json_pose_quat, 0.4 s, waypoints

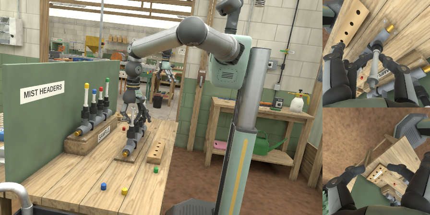R 436 -400 283, 0 0 -100, -78 62 0, 47, tips 0 -33 129, 23 103 129, 0 31 130, -23 103 129. L 470 374 172, -5 -6 -100, 78 62 -7, 11, tips 0 14 145, 23 -78 145, 0 -14 147, -23 -78 145. Base. Camera 238 1387 483, 10 -97 -22, -98 -13 12
{"right": {"position": [0.436, -0.400, 0.283], "rotation": [0.003, -0.434, 0.901, 0.000], "gripper": 0.047, "thumb": [0.000, -0.033, 0.129], "index": [0.023, 0.103, 0.129], "middle": [0.000, 0.031, 0.130], "ring": [-0.023, 0.103, 0.129]}, "left": {"position": [0.470, 0.374, 0.172], "rotation": [0.010, -0.437, -0.899, 0.036], "gripper": 0.011, "thumb": [0.000, 0.014, 0.145], "index": [0.023, -0.078, 0.145], "middle": [0.000, -0.014, 0.147], "ring": [-0.023, -0.078, 0.145]}, "base": [0.000, 0.000, 0.000]}

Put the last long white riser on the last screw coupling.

{"left": {"position": [0.470, 0.374, 0.184], "rotation": [0.011, -0.429, -0.902, 0.036], "gripper": 0.019, "thumb": [0.000, 0.021, 0.145], "index": [0.023, -0.080, 0.144], "middle": [0.000, -0.019, 0.146], "ring": [-0.023, -0.080, 0.144]}}
